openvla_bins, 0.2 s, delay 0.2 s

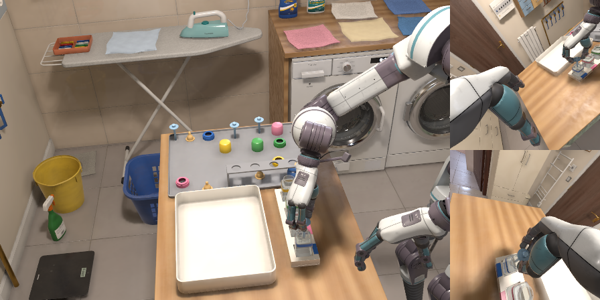R 236 207 1535, 11 80 59, -58 54 -62, 32, tips 21 31 153, 34 83 155, 9 83 154. L 381 249 1155, 6 80 60, 99 3 -14, 119, tips 21 14 152, 30 -130 154, 6 -130 154. Base. Camera 1268, -6 -80 -60

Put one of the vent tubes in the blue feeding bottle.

128 136 134 128 128 128 36 128 128 128 128 128 128 128 128 128 128 128 128 128 128 128 255 128 128 128 128 128 128 128 128 128 128 128 128
